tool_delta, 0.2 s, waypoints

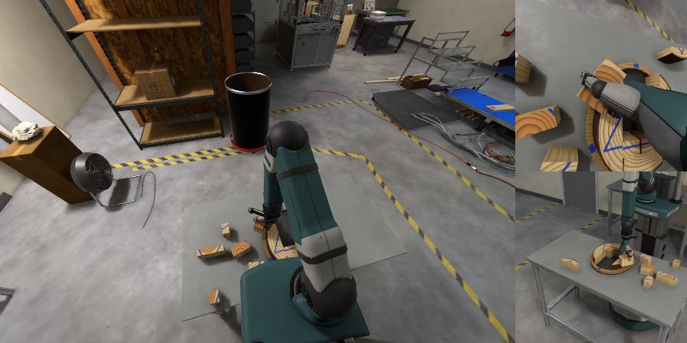R 32 860 334, -25 80 -55, 34 60 72, 0, tips 86 68 80, 23 53 77, 5 52 79. Base. Camera 976, 0 76 65, 100 0 0

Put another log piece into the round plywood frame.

R463519486500475467500t489508501i500500500m500501500 B500500500
